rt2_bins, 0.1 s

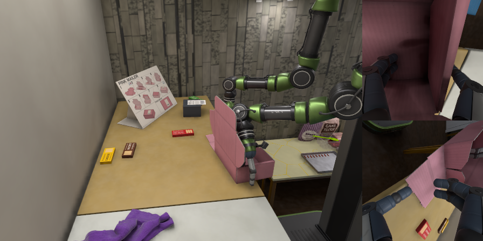R 422 -348 38, 20 66 -72, 16 70 69, 39, tips 0 -29 129, 12 28 131, -12 28 131. L 468 19 24, 0 8 -100, 1 100 8, 100, tips 0 59 145, 12 -57 147, -12 -59 147. Base. Camera 809 766 643, -11 -90 -43, -99 14 -4

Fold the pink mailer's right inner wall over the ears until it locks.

0 128 136 123 129 128 127 175 128 128 128 128 128 128 128 128 128 128 128 128 128 128 128 46 128 128 128 128 128 128 128 128 128 128 128 128
